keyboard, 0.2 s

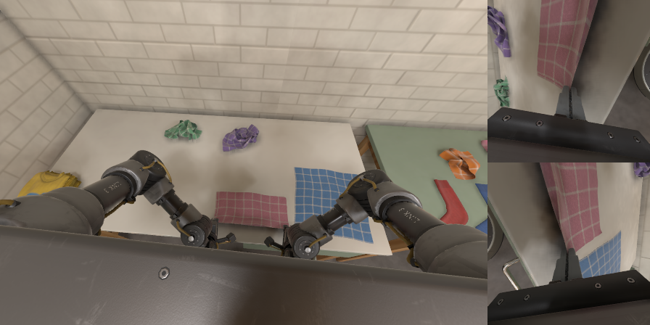R 173 774 174, 6 74 67, 7 -67 74, 2. L -117 773 201, 6 74 67, -7 67 -74, 2. Base. Head 6 57. Camera 1598, 0 84 54, 100 0 0

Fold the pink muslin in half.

R> s3 e1 z12 L> s3 z12
